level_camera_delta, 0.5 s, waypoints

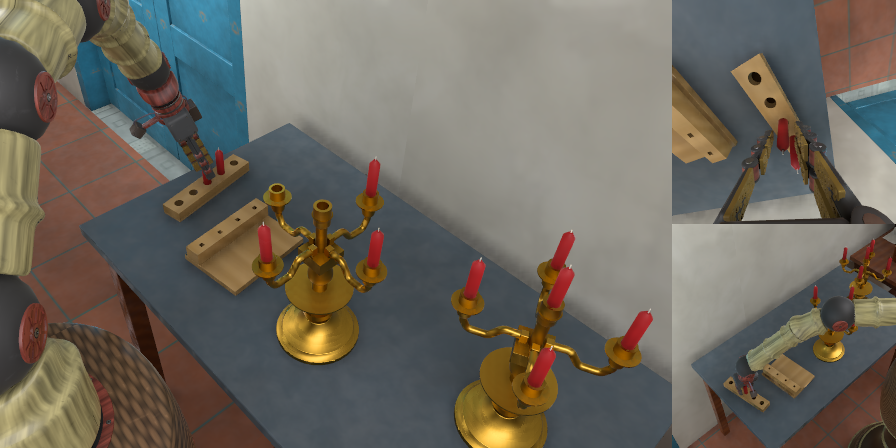R -255 887 1090, 27 95 14, -49 1 87, 34. Base. Camera 1700, 3 70 72, 100 -4 0

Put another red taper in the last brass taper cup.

R500514499500500500466 B500500500
